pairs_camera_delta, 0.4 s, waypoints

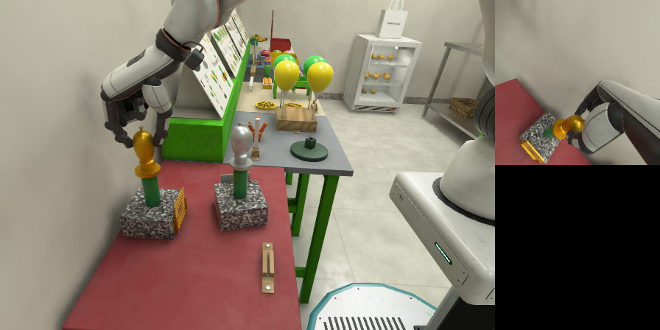R -222 -54 601, -7 77 64, -99 4 -16, 21, tips 22 38 176, 21 96 178, 9 64 89, -14 60 79, -31 59 72. Base. Camera 506, 4 -85 -52

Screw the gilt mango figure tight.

position x=+1 y=-2 z=+1 rotation rx=+0.3 ry=-5.6 rz=-3.5 grip=+4 thumb thumb_x=-1 thumb_y=-3 thumb_z=+0 index index_x=+0 index_y=+3 index_z=+0 middle middle_x=+0 middle_y=-1 middle_z=+0 ring ring_x=+0 ring_y=-1 ring_z=+0 little little_x=+1 little_y=+0 little_z=+0 | base forward=+0 left=+0 turn_left=+0.0
